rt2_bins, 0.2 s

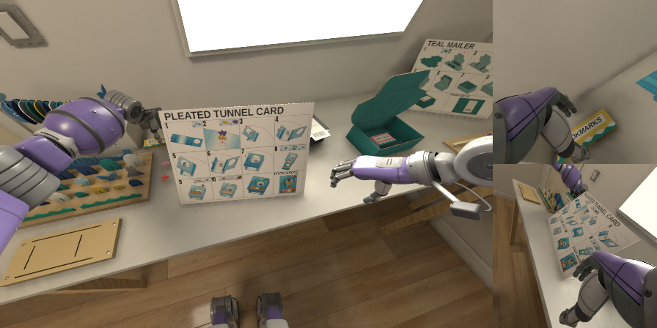R 331 -293 940, 0 0 -100, 65 76 0, 68, tips 15 5 125, 21 88 125, 4 88 125, -12 89 122. L 683 323 857, 0 0 -100, -97 -24 0, 68, tips 15 -6 124, 21 -88 125, 4 -89 126, -12 -89 122. Base. Camera 150 -5 1329, 59 -4 -80, -7 -100 0

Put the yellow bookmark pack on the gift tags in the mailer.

0 128 128 128 128 128 128 73 128 128 128 128 128 128 128 128 128 128 128 128 129 127 118 128 128 128 75 128 128 128 128 128 128 128 128 128 128 128 128 128 128 128
